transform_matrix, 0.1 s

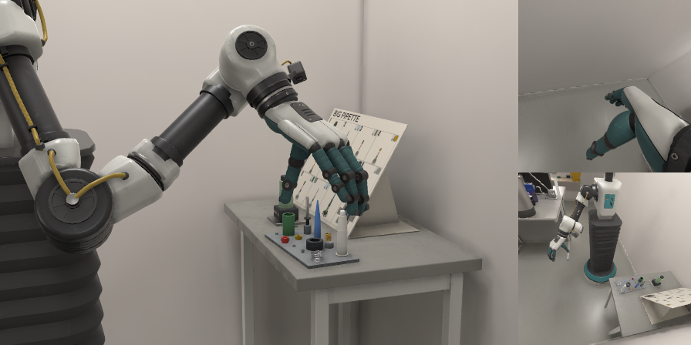R 424 -427 251, 2 -2 -100, 59 -81 3, 96, tips 15 -12 123, 21 106 124, 4 106 125, -13 107 122, -28 104 102. Base. Camera 50 -1242 468, 32 93 -20, 94 -33 -1
matrix: 0.807 0.590 0.022 0.424 0.590 -0.807 -0.023 -0.427 0.004 0.031 -1.000 0.251; gripper: 0.096; thumb: 0.015 -0.012 0.123; index: 0.021 0.106 0.124; middle: 0.004 0.106 0.125; ring: -0.013 0.107 0.122; little: -0.028 0.104 0.102
base: 0.000 0.000 0.000

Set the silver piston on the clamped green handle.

matrix: 0.807 0.590 0.024 0.423 0.590 -0.807 -0.023 -0.426 0.006 0.033 -0.999 0.251
base: 0.004 0.026 0.125
